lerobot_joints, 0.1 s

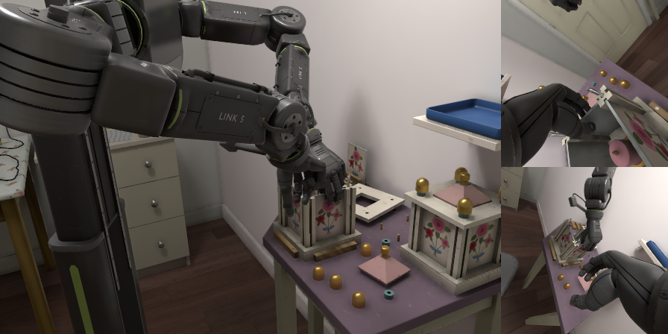R joints 100 81 -124 131 88 -34 -21, 367 -219 220, 0 0 -100, 43 90 0, 33, tips 13 16 105, 20 62 105, 5 62 105, -8 34 56, -17 33 50. L joints 83 23 -122 110 22 -43 60, 442 -17 131, 21 9 -97, -49 87 -3, 15, tips 13 -26 105, 20 -53 106, 5 -52 105, -9 -35 53, -18 -33 49. Torso joints 847. Base. Camera 352 -877 555, -8 92 -37, 100 6 -6
{"right_j1.pos": 99.6, "right_j2.pos": 80.7, "right_j3.pos": -124.4, "right_j4.pos": 130.6, "right_j5.pos": 87.5, "right_j6.pos": -34.3, "right_j7.pos": -21.2, "right_grip.pos": 41, "right_thumb_x.pos": 12.6, "right_thumb_y.pos": 16.3, "right_thumb_z.pos": 104.6, "right_index_x.pos": 20.0, "right_index_y.pos": 61.8, "right_index_z.pos": 105.5, "right_middle_x.pos": 5.3, "right_middle_y.pos": 61.6, "right_middle_z.pos": 104.9, "right_ring_x.pos": -8.0, "right_ring_y.pos": 34.1, "right_ring_z.pos": 55.8, "right_little_x.pos": -17.5, "right_little_y.pos": 33.2, "right_little_z.pos": 50.1, "left_j1.pos": 82.6, "left_j2.pos": 23.3, "left_j3.pos": -121.6, "left_j4.pos": 110.5, "left_j5.pos": 22.1, "left_j6.pos": -43.1, "left_j7.pos": 60.4, "left_grip.pos": 18, "left_thumb_x.pos": 12.7, "left_thumb_y.pos": -25.5, "left_thumb_z.pos": 104.8, "left_index_x.pos": 20.3, "left_index_y.pos": -53.1, "left_index_z.pos": 105.8, "left_middle_x.pos": 5.5, "left_middle_y.pos": -52.2, "left_middle_z.pos": 105.0, "left_ring_x.pos": -8.7, "left_ring_y.pos": -35.0, "left_ring_z.pos": 53.0, "left_little_x.pos": -18.2, "left_little_y.pos": -33.0, "left_little_z.pos": 48.5, "t1.pos": 847.1, "forward.pos": 0.0, "left.pos": 0.0, "turn_left.pos": 0.0}

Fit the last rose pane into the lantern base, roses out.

{"right_j1.pos": 99.6, "right_j2.pos": 80.7, "right_j3.pos": -124.4, "right_j4.pos": 130.6, "right_j5.pos": 87.5, "right_j6.pos": -34.3, "right_j7.pos": -21.2, "right_grip.pos": 40, "right_thumb_x.pos": 12.6, "right_thumb_y.pos": 16.4, "right_thumb_z.pos": 104.6, "right_index_x.pos": 20.0, "right_index_y.pos": 61.6, "right_index_z.pos": 105.4, "right_middle_x.pos": 5.3, "right_middle_y.pos": 61.5, "right_middle_z.pos": 104.9, "right_ring_x.pos": -8.0, "right_ring_y.pos": 34.1, "right_ring_z.pos": 55.8, "right_little_x.pos": -17.3, "right_little_y.pos": 33.2, "right_little_z.pos": 50.2, "left_j1.pos": 84.9, "left_j2.pos": 24.5, "left_j3.pos": -121.0, "left_j4.pos": 113.1, "left_j5.pos": 24.0, "left_j6.pos": -44.3, "left_j7.pos": 60.3, "left_grip.pos": 18, "left_thumb_x.pos": 12.8, "left_thumb_y.pos": -25.9, "left_thumb_z.pos": 104.8, "left_index_x.pos": 20.3, "left_index_y.pos": -53.2, "left_index_z.pos": 105.8, "left_middle_x.pos": 5.5, "left_middle_y.pos": -52.1, "left_middle_z.pos": 105.0, "left_ring_x.pos": -8.7, "left_ring_y.pos": -35.0, "left_ring_z.pos": 54.6, "left_little_x.pos": -17.6, "left_little_y.pos": -32.7, "left_little_z.pos": 49.2, "t1.pos": 847.1, "forward.pos": 0.1, "left.pos": 0.1, "turn_left.pos": 0.0}
